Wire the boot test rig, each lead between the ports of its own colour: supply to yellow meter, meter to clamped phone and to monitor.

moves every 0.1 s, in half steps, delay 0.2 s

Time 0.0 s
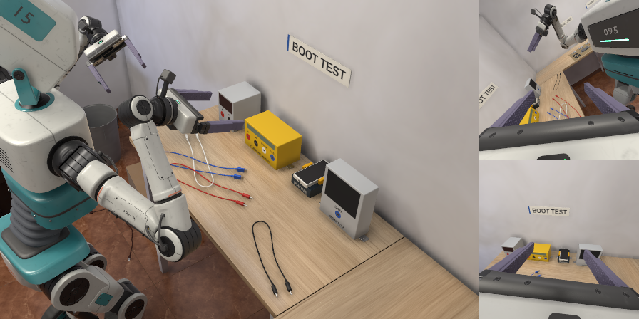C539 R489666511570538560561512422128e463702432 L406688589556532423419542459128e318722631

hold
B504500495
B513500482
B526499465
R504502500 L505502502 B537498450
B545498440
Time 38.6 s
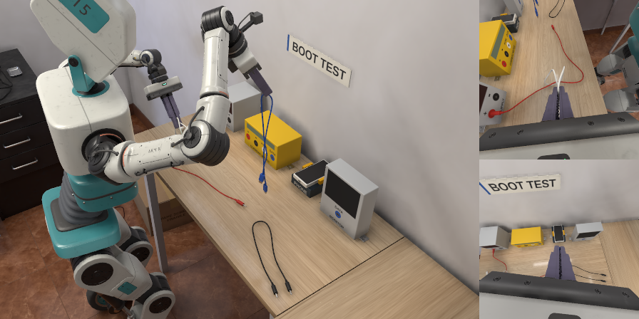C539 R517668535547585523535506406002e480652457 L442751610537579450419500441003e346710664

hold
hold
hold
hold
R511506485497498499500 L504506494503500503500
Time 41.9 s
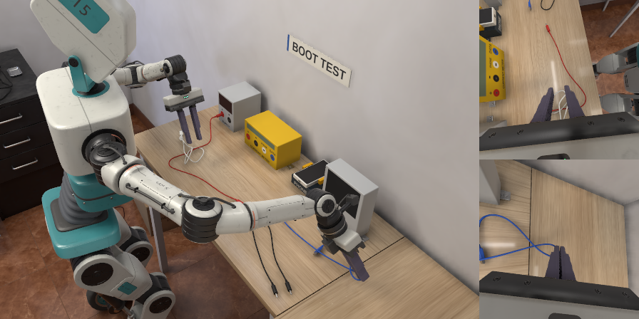C539 R582762446549585481540459418002e479690436 L461748580521592467416500445028e402722650

R513528484498502501500 L568510417493506494500
R505512491 L570518423493506494500
R502504499 L573524424491506495500
R500500500499500498500 L576526425491506495500
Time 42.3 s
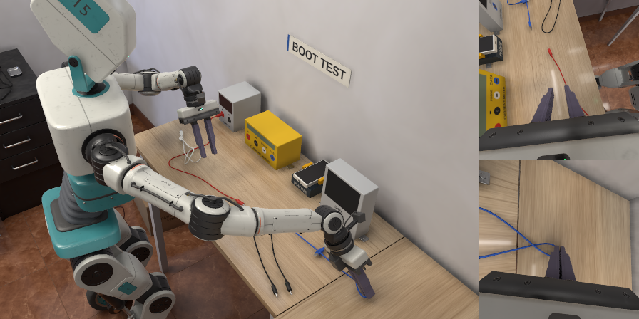C539 R585769442548585479539458418002e481692440 L476750561522590461414499449028e416723637

R500498500 L576528427493506494500
R496492501 L567534430493506494500
R489482504 L556538439493506494500
R478462511 L537536457493504494500
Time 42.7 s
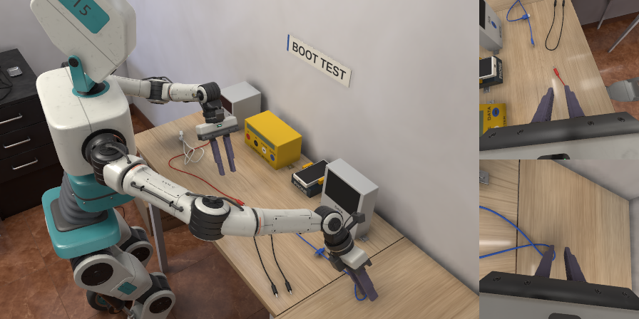C539 R585768442549585479539457419026e481692439 L491756545522587456411499454028e425723623

R468446513e477472470 L520532475496502495500e499512487
R470446512 L507518491e494516490
R478462509
R489482504
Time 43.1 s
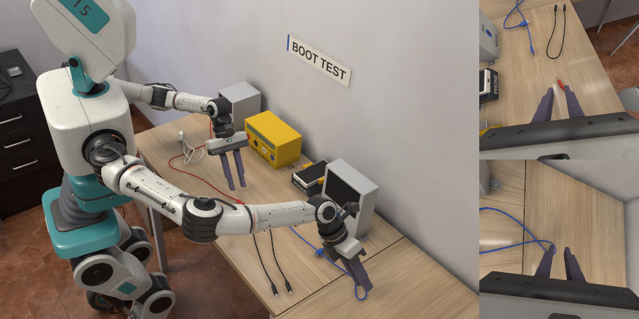C539 R579758444549584479539457419026e477687434 L496762538523585453410500456028e426726617

L501502502
hold
hold
hold
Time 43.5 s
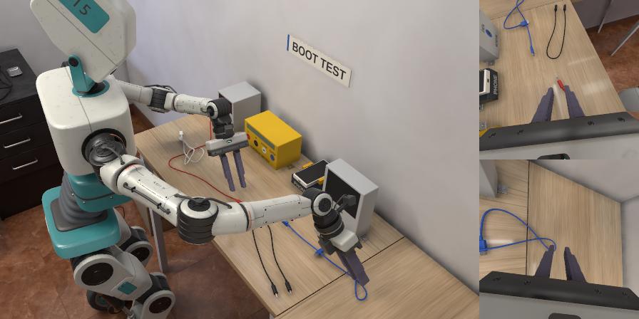C539 R578756445549585479539457419026e476687432 L496762538523585453410500456028e426726617

L499500498500494500500
L497500497500488500500
L494500496500478500500
L493500494500470500500
L491500493500468500500
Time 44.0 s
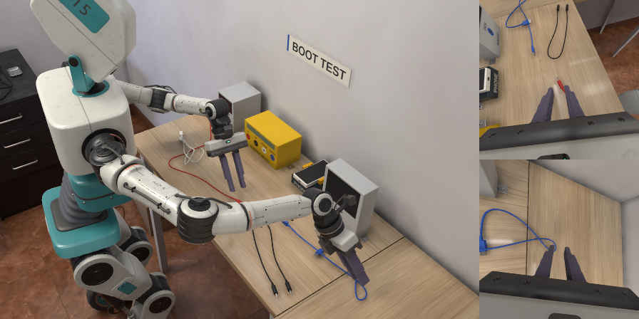C539 R578756445549585479539457419026e476687433 L496762538526585454413500450028e425727618

L491500493500470500500
L493500494500476500500
L494500496500482500500
hold
